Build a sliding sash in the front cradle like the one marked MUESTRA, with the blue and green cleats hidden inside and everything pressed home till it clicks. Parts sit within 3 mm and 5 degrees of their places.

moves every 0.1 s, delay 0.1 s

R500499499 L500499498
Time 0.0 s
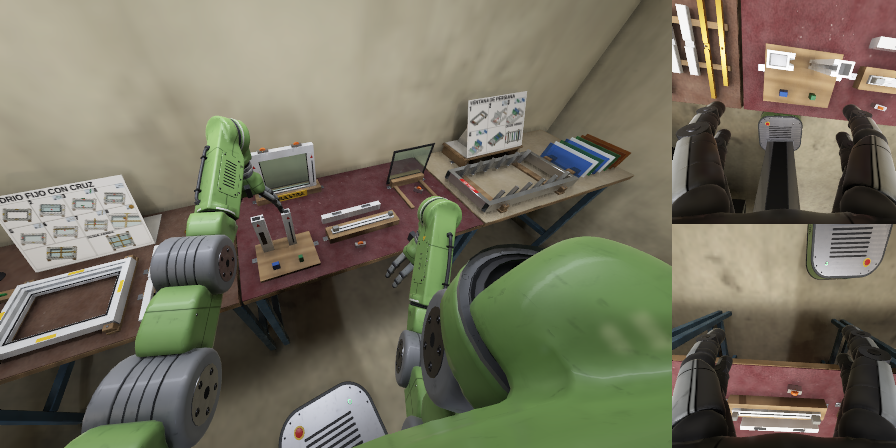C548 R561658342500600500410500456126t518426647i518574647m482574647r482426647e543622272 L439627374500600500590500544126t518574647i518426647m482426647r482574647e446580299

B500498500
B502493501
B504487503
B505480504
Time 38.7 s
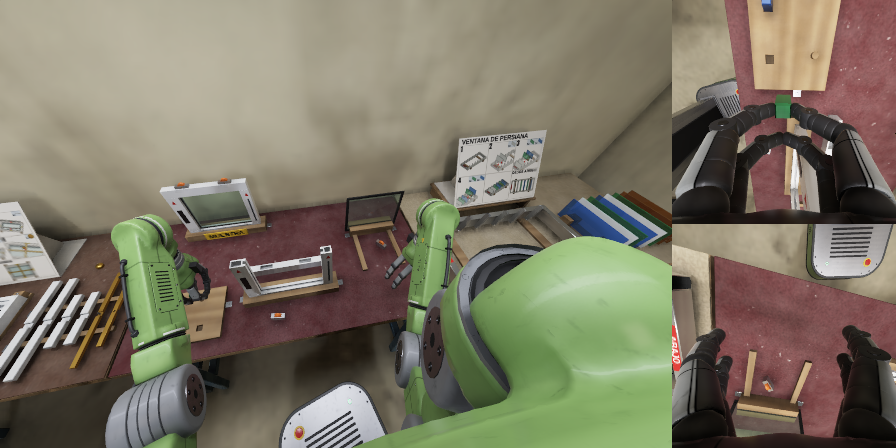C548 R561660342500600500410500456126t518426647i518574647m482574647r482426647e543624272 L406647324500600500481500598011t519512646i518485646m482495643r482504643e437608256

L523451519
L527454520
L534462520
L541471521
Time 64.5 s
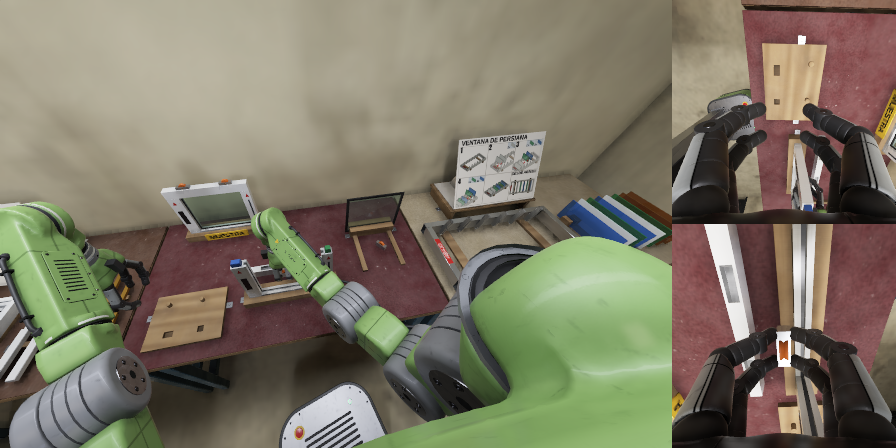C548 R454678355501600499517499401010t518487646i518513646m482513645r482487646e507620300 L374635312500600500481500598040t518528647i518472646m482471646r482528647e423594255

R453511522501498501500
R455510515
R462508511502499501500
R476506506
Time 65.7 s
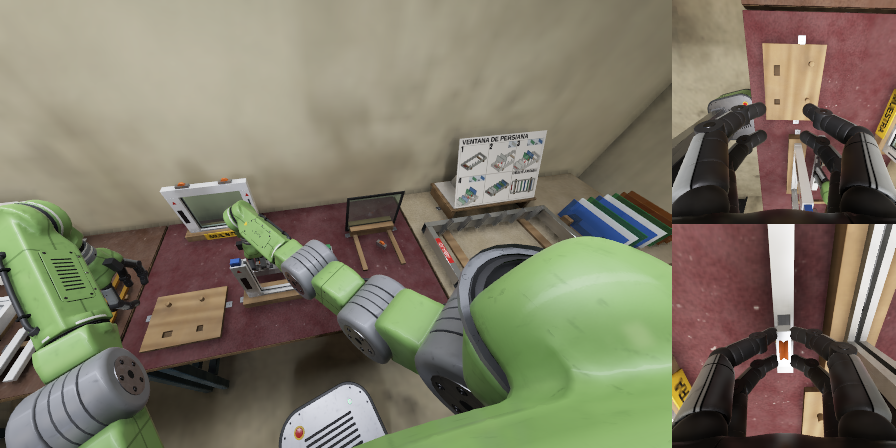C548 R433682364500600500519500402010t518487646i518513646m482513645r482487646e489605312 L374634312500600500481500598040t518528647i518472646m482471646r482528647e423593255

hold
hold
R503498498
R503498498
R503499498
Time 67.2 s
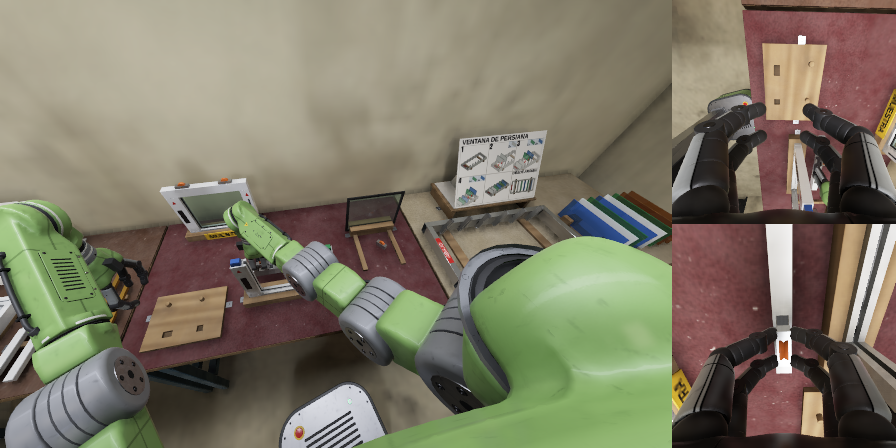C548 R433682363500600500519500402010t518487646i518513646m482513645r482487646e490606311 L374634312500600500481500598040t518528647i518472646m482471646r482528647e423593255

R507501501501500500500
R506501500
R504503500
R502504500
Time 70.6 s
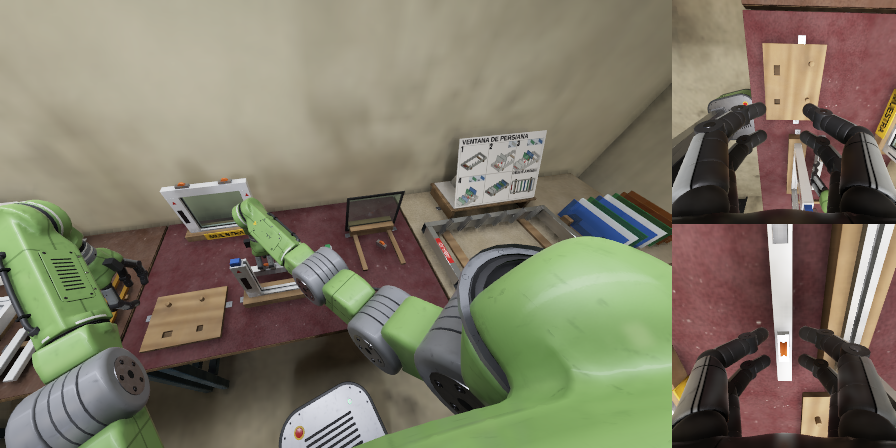C548 R439680365500600500519500402033t518476646i518525646m482525646r482475646e495610310 L374634312500600500481500598040t518528647i518472646m482471646r482528647e423593255

hold
Rt500501500i500499500m500499500
R502500499t500504500i500495500m500496500r500504500
R502501499t500504500
Rt500504500i500496500m500496500
R501501499t500504500i500495500m500496500r500504500
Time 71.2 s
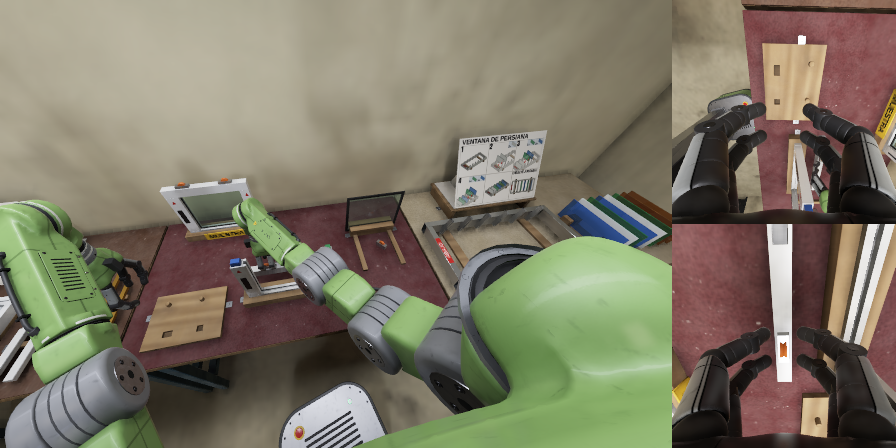C548 R439681365500600500519500402027t518479646i518521646m482522646r482478646e495610310 L374634312500600500481500598040t518528647i518472646m482471646r482528647e423593255

R501501499t500504500m500496500
R501501499t500504500i500495500m500496500r500504500
Rt500504500i500495500m500496500r500504500
R502501499t500504500i500495500m500496500r500504500
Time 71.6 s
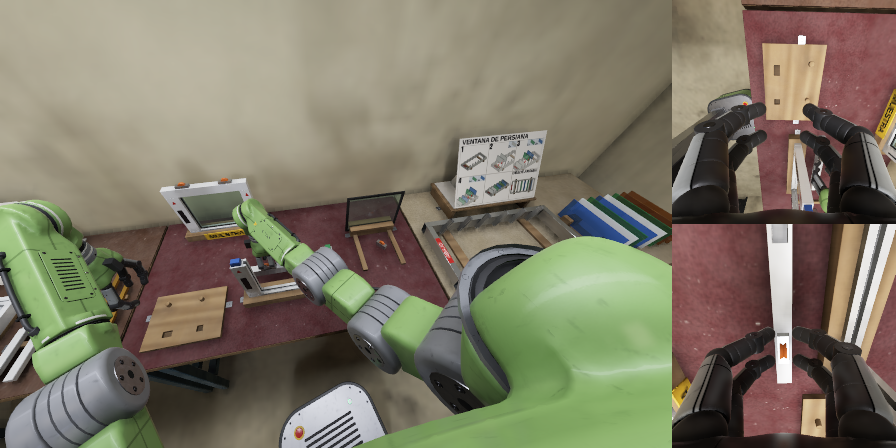C548 R439682365500600500519500402016t518484646i518516646m482517646r482482646e494610310 L374634312500600500481500598040t518528647i518472646m482471646r482528647e423593255

R502502499t500504500i500495500m500496500r500504500
R502504499t500504500i500495500m500496500r500504500
R501504500t500504500i500495500m500495500r500504500
R501504500t500504500i500495500m500495500r500504500
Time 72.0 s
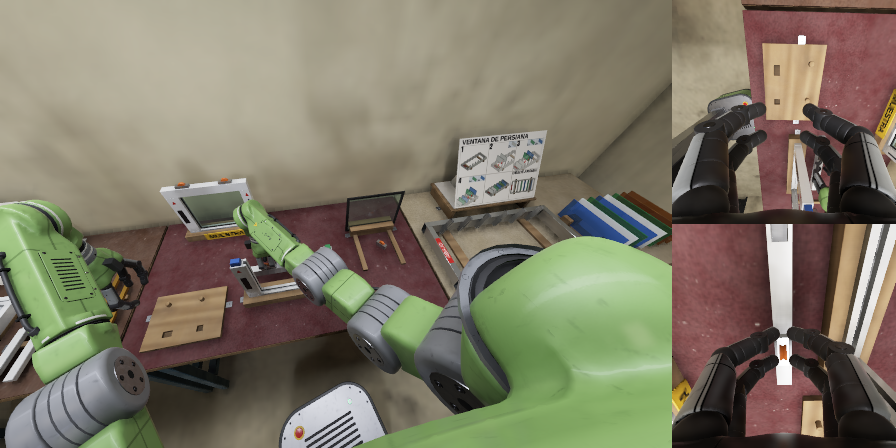C548 R439683365500600500519500402006t518489646i518510647m482513646r482486646e494610311 L374634312500600500481500598040t518528647i518472646m482471646r482528647e423593255

R501503499t500504500i500495500m500495500r500504500
R502504499t500504500m500498500r500504500
R502505499t500504498i500493497m500493497r500506498
R502507498i500493496r500506497
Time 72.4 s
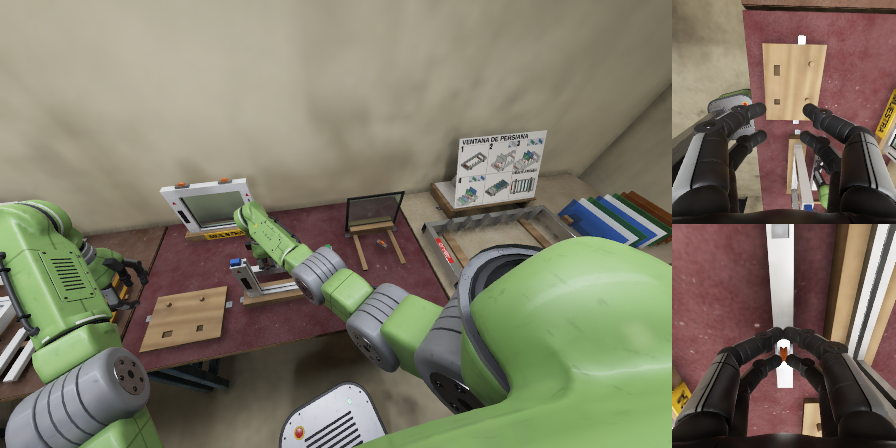C548 R439684365500600500519500402000t518493647i518506647m482509647r482490646e494610311 L374634312500600500481500598040t518528647i518472646m482471646r482528647e423593256

R502508498t500502498i500495497m500495498r500503498
R503509499t500502499i500496498
R503510499r500504499
R503512498
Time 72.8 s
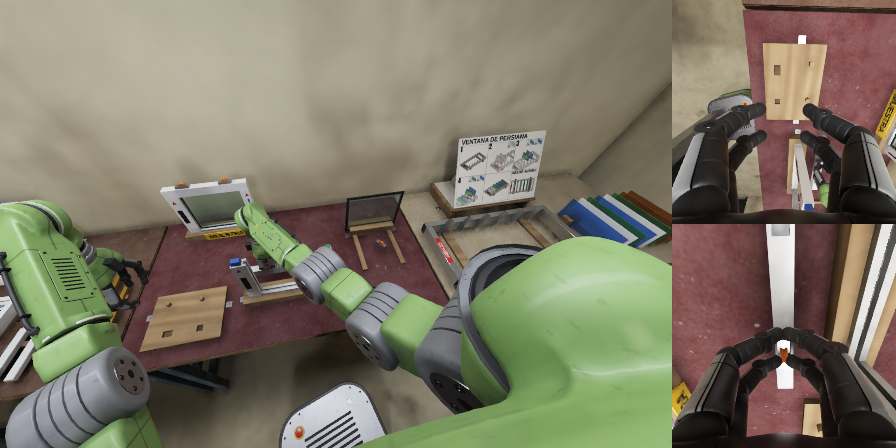C548 R439685366499600500519501402000t518493646i518505646m482510646r482489645e493611312 L374634312500600500481500598040t518528647i518472646m482471646r482528647e422594256

R502510499
R501500500500500500500
R501499499
hold
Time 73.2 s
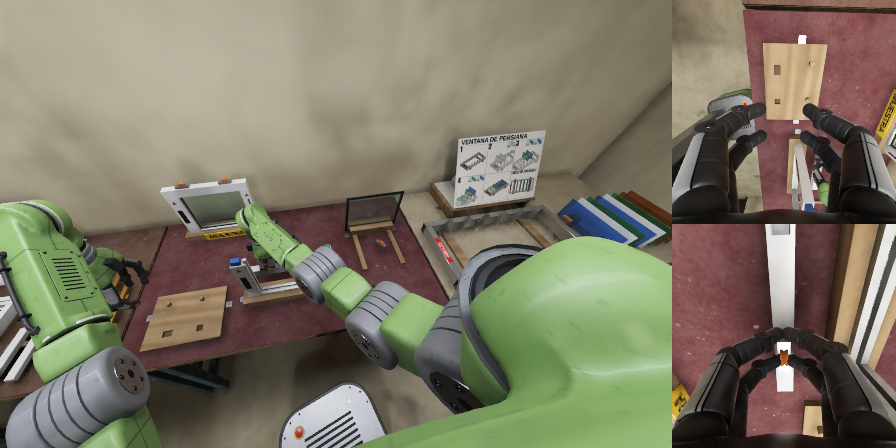C548 R439686366499600500519500402000t518492646i518505646m482511646r482488646e493611312 L374634312500600500481500598040t518528647i518472646m482471646r482528647e422594257

hold
hold
hold
R502499498500500499500t500502499i500497499 L511497508
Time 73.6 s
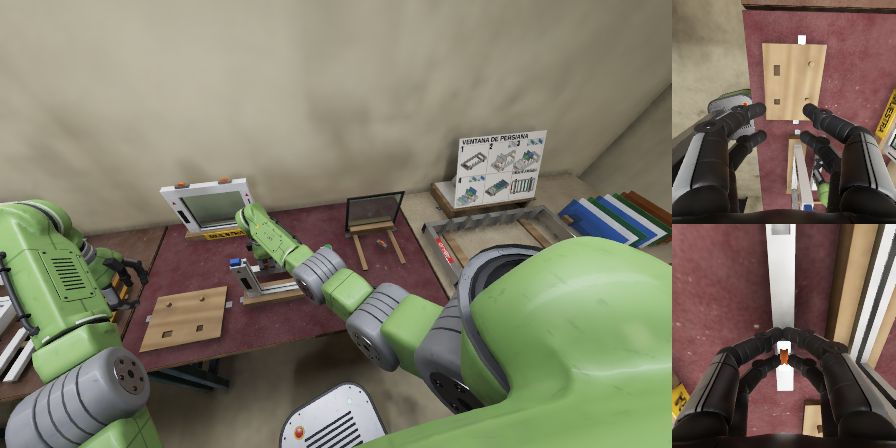C548 R439686365499600500519500402000t518492646i518505646m482511647r482489646e494611311 L374634312500600500481500598040t518528647i518472646m482471646r482528647e423593256

Rt500498500i500501499m500498499r500501499 L522495519
R502499499t500487501i500514501m500510500r500491500 L532492528
Rt500478501i500524501m500520501r500482501 L538490533
R502498499t500479500i500525500m500521500r500481500 L541489534
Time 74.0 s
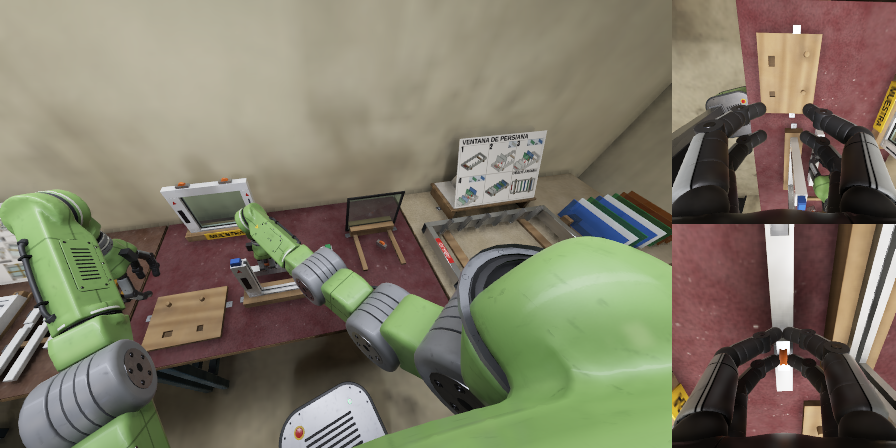C548 R439686365500600500519500402004t518488646i518508646m482512646r482486646e494611311 L381632319500600500481500598040t518528647i518472646m482471646r482528647e426593259

R502495499i500516500 L540490533
R503485500r500493500 L533492527
R506473503 L524493520
R516465511 L514496510
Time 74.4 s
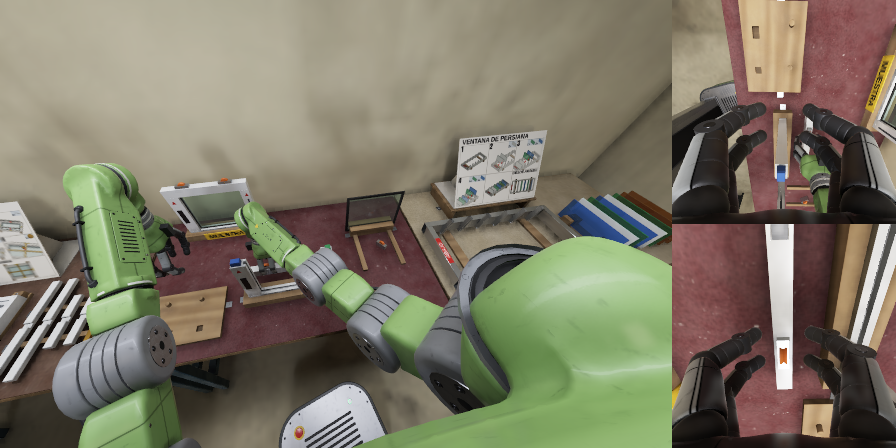C549 R440682365500600500519500402049t518468647i518532647m482532646r482468646e495610310 L398628334499600500481500598040t518528647i518472646m482471646r482528647e431589268

R528465518 L506498503
R538470525
R543474529
R545477531
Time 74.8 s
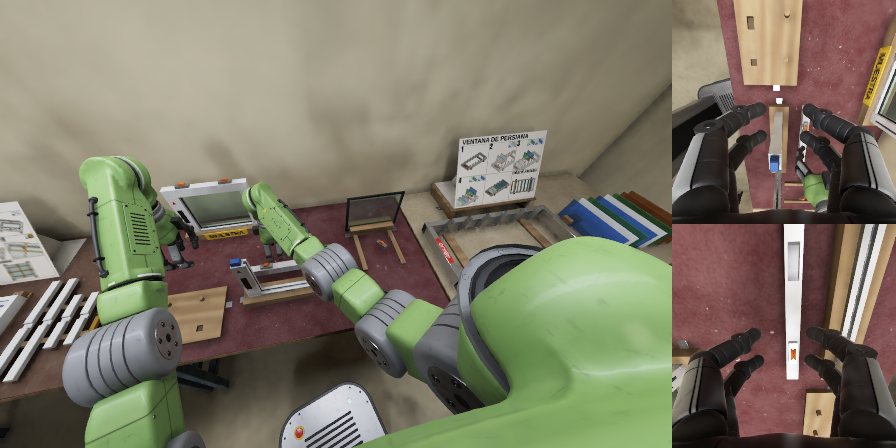C548 R449670372499600500519501402049t518467647i518532647m482533646r482467647e500608313 L400628336500600500481500598040t518528647i518472646m482471646r482528647e431589269

R544478530
R544478530
R543478529500499499500
R543477529
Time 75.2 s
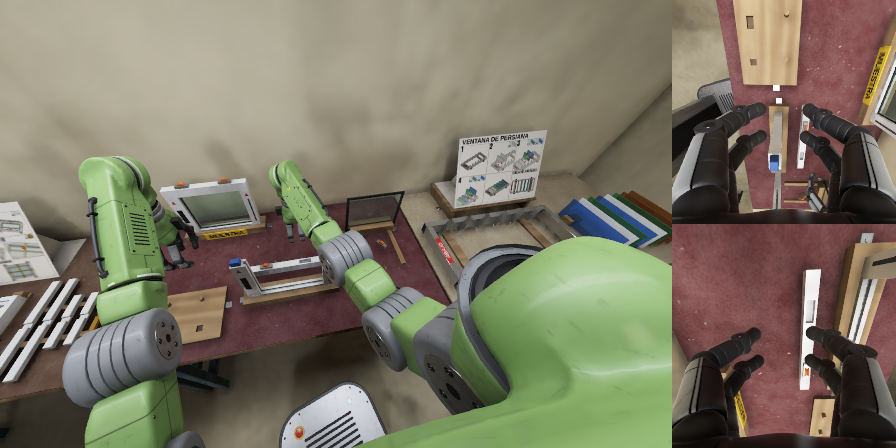C549 R467660385499600500519500402049t518467647i518532647m482533646r482467647e508603319 L400628336500600500481500598040t518528647i518472646m482471646r482528647e431589268

R543477529500500499500
R543477529
R543478529
R543478529
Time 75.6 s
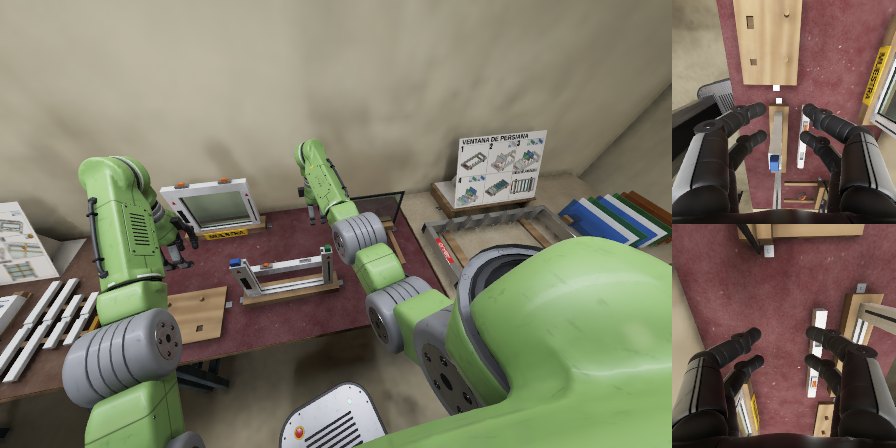C549 R487650400500600500520500402049t518467647i518532647m482533646r482467647e517593329 L400628336500600500481500598040t518528647i518472646m482471646r482528647e431589268

R544478528
R546479525
R548481522
R551485516
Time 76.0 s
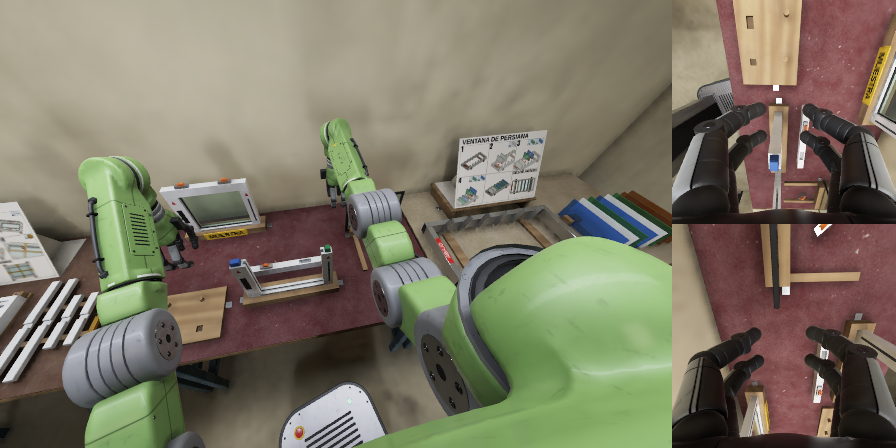C549 R506642412500600499520499402049t518467647i518532647m482533646r482467647e526584337 L400628336500600500481500598040t518528647i518472646m482471646r482528647e431589268

R553488512501500499500
R555492507
R554493504
R546496501
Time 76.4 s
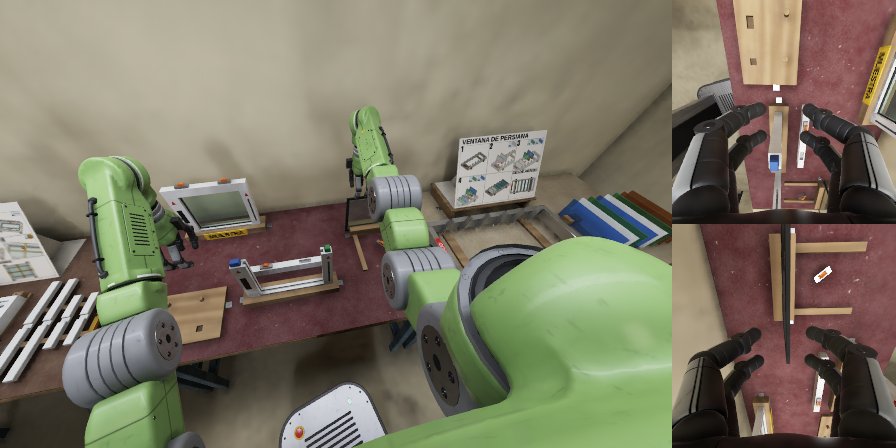C549 R529637417501600500520500402049t518467646i518532647m482533646r482467647e537580340 L400628336500600500481500598040t518528647i518472646m482471646r482528647e431589268

R534497500
R518498499
R506498499
Re499506503 Le499499502
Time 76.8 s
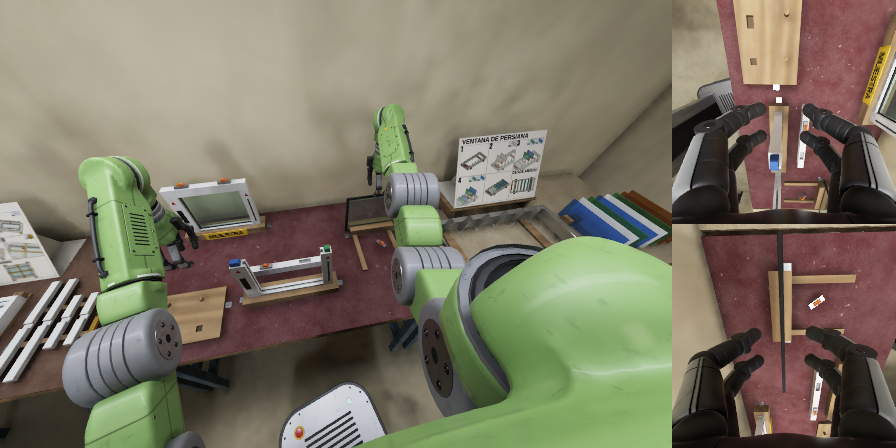C549 R541637418500600500520500402049t518467647i518532647m482533646r482467647e541579341 L400628336500600500481500598040t518528647i518472646m482471646r482528647e430589268

hold
R499499497
hold
hold
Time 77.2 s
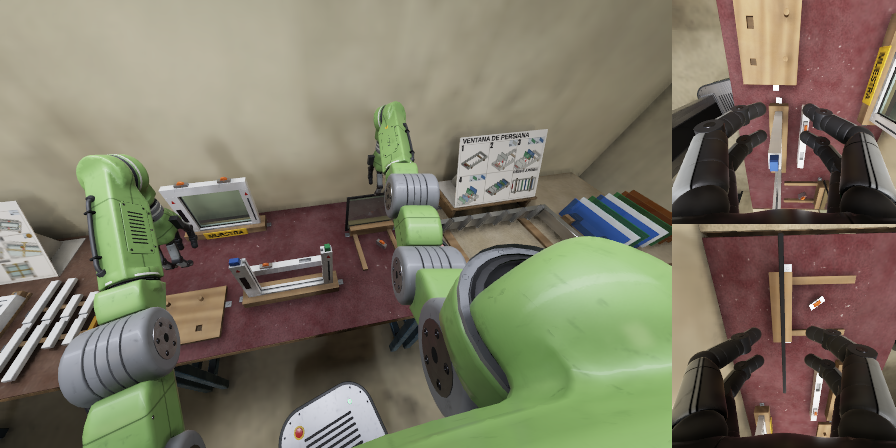C549 R541635418501600500520500402049t518467647i518532647m482533646r482467647e541580341 L400627336500600500481500598040t518528647i518472646m482471646r482528647e431588268

hold
hold
hold
R498499497 L499500498
R497499497 L498500497
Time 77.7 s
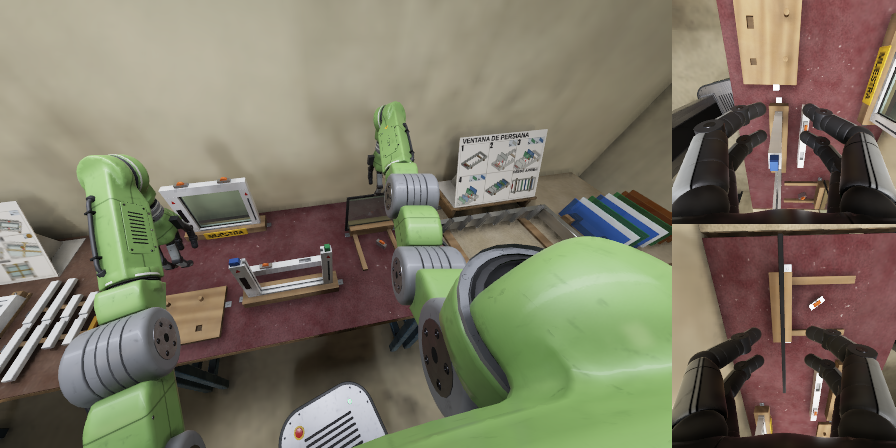C549 R541636418501600500520500402049t518467647i518532647m482533646r482467647e541580341 L400627336500600500481500598040t518528647i518472646m482471646r482528647e431588268

hold
hold
hold
R500510498t500505500i500495500m500495500r500505500
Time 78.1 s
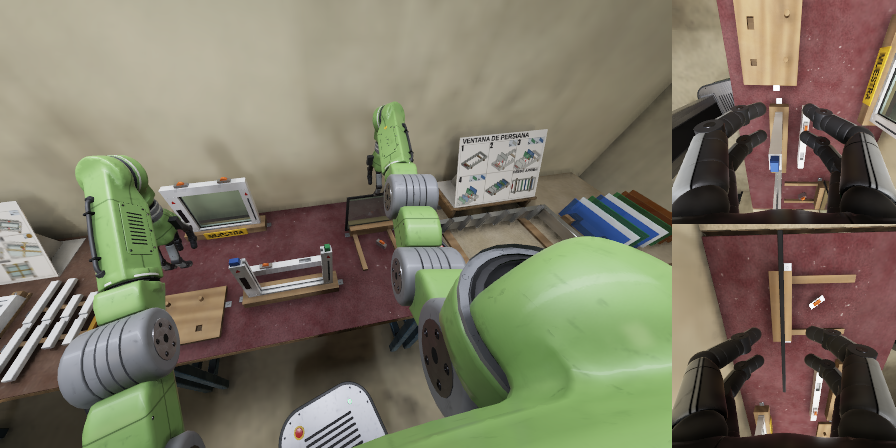C549 R540636418501600500520500402049t518467646i518532647m482533646r482467647e541580341 L399627335500600500481500598040t518528647i518472646m482471646r482528647e430588268

R501522498t500510500i500489500m500490500r500511500
R501529498t500511500i500488500m500488500r500512500
R501528499500500501500t500504499i500493498m500493499r500507498
R500528498t500515495i500478492m500478493r500522492
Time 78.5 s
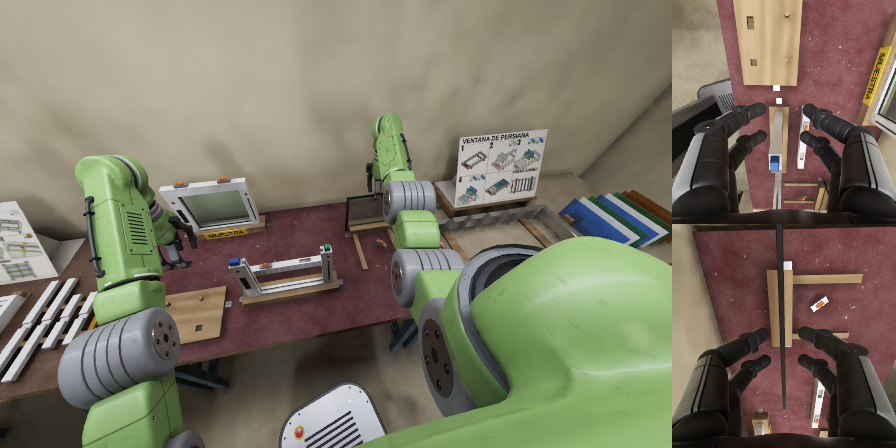C549 R541647418500600499520499402028t518478646i518521646m482522646r482478646e541586341 L399627335500600500481500598040t518528647i518472646m482471646r482528647e430588268

R500527498t500502500i500499500m500498500r500502500
R500526497t500508498i500489497m500489497r500511497
R500522497t500495503i500509504m500508504r500492504
R499513497m500506502
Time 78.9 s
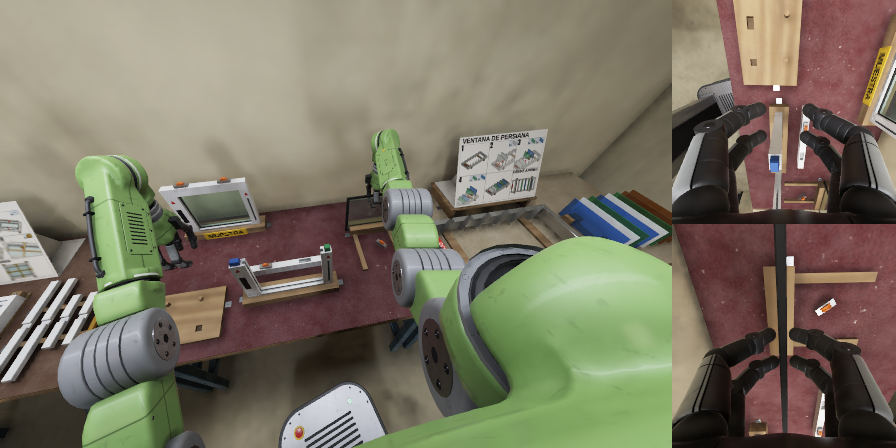C549 R541658418500600499520499402011t518485645i518512644m482513644r482487644e541591341 L399627335500600500481500598040t518528647i518472646m482471646r482528647e430588268

Rt500495502
hold
R500498498i500501500r500499500
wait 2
Rt500503500i500497500m500498500r500503500
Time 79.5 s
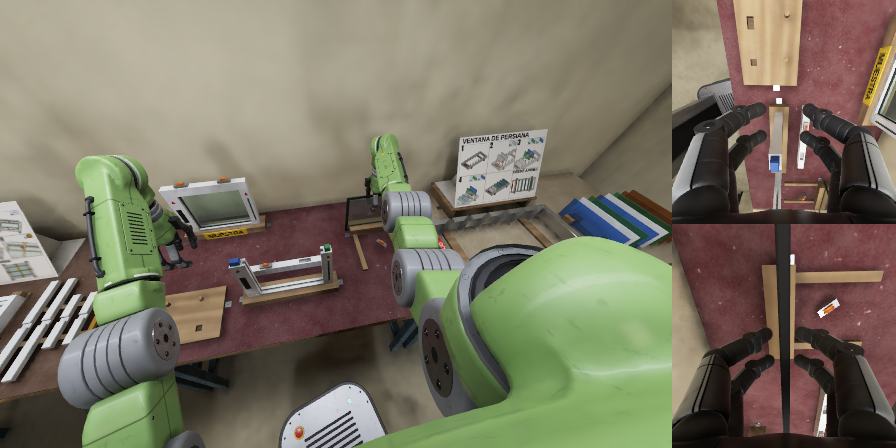C549 R541659418500600500520500402024t518480647i518520647m482520646r482480647e541592341 L399627335500600500481500598040t518528647i518472646m482471646r482528647e430588268

Rt500505500i500495500m500496500r500505500
Rt500505500i500495500m500496500r500505500
Rt500505500i500494500m500496500r500505500
Rt500505500i500494500m500496500r500505500
Rt500505500i500494500m500496500r500505500
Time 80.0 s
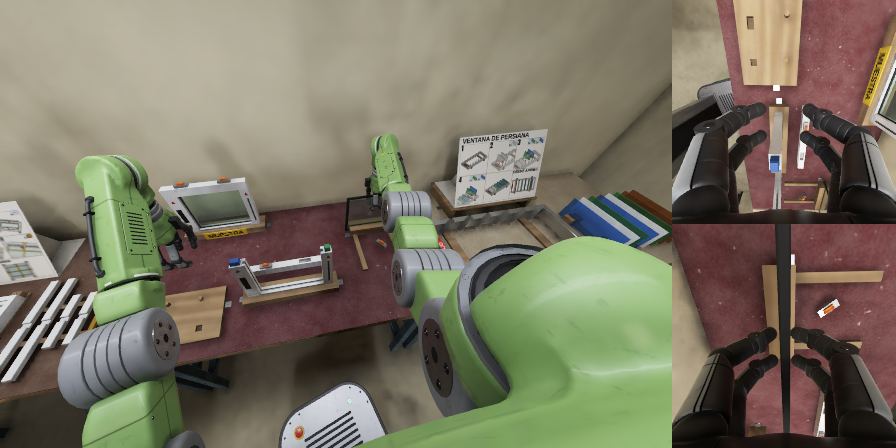C549 R541659418500600500520500402013t518486647i518515647m482516646r482485647e541592341 L399627335500600500481500598040t518528647i518472646m482471646r482528647e430588268

Rt500505500i500494500m500496500r500506500
Rt500501500i500494500m500496501r500506500
Ri500499499m500496500r500503499
Rt500499499m500495500r500501499
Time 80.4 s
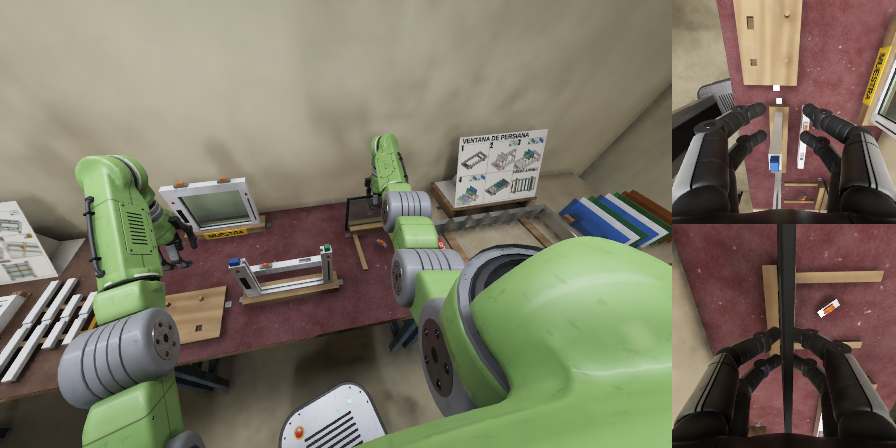C549 R541659418500600500520500402004t518490647i518510648m482511647r482490648e541592341 L399627335500600500481500598040t518528647i518472646m482471646r482528647e430588268

Rm500497500
Rt500514494i500479490m500482491r500520490
Rt500526486i500464478m500467478r500537477
Rt500533479i500455465m500457465r500546464
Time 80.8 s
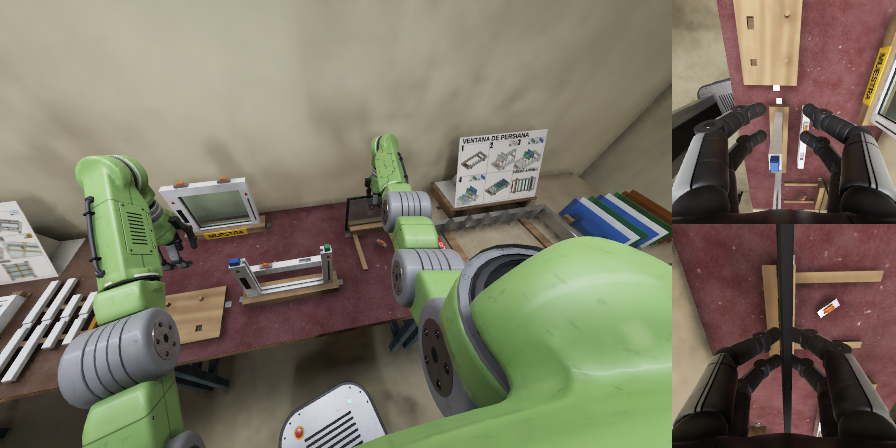C549 R541659418500600500520500402000t518492646i518508646m482508646r482492646e541592341 L399627335500600500481500598040t518528647i518472646m482471646r482528647e430588268

Rt500531479
Rr500544465
Rr500544466
Rt500530480
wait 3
R500497497
hold
hold
R500483497 L490505503
R500469497 L480511509
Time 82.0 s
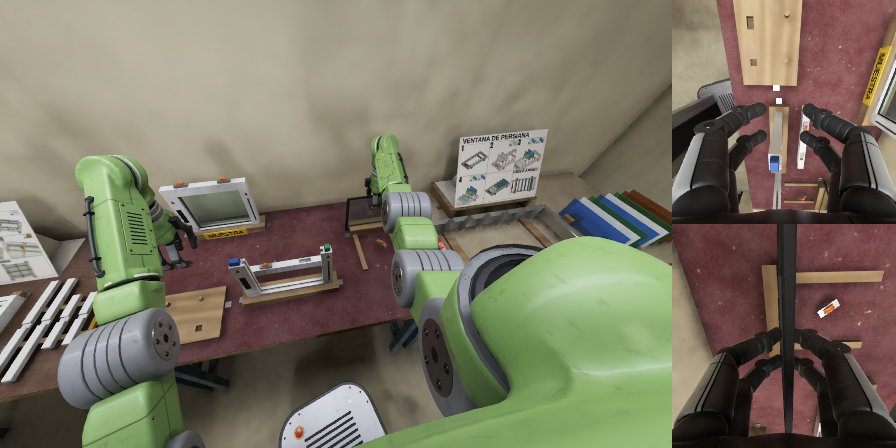C549 R541658418500600500520500402000t518493645i518508646m482508646r482493646e541592340 L398628336500600500481500598040t518528647i518472646m482471646r482528647e429589269

R499455498 L471516515
R495450496 L465520518
R479458491 L463521520
R462474485 L464521519
